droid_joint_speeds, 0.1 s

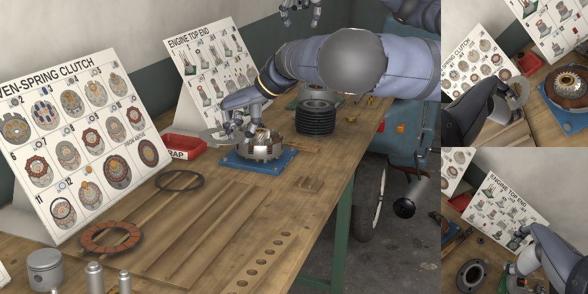R joints 92 50 -56 104 69 -101 48, 552 -247 293, 0 0 -100, 100 -3 0, 54, tips 15 12 125, 24 81 126, 6 82 125, -10 40 66, -22 39 59. L joints 104 42 -110 109 54 -61 77, 589 142 101, 9 0 -100, -99 7 -9, 9, tips 15 -29 124, 16 -61 125, 7 -45 63, -10 -43 56, -22 -42 51. Torso joints 637. Base. Camera 221 1205 532, 33 -87 -37, -93 -36 0

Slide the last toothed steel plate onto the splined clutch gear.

[0.00, 0.00, 0.00, 0.00, 0.00, 0.00, 0.00, 0.44, 0.000, 0.000, 0.000, 0.000, 0.000, 0.000, 0.000, 0.000, 0.000, 0.000, 0.000, 0.000, 0.000, 0.000, 0.000, -0.03, -0.34, 0.16, 0.19, -0.10, -0.19, 0.22, 1.00, 0.000, 0.000, 0.000, 0.000, 0.000, 0.000, 0.000, 0.000, 0.000, 0.000, 0.000, 0.000, 0.000, 0.000, 0.000, -0.001, 0.000, 0.000, 0.00]
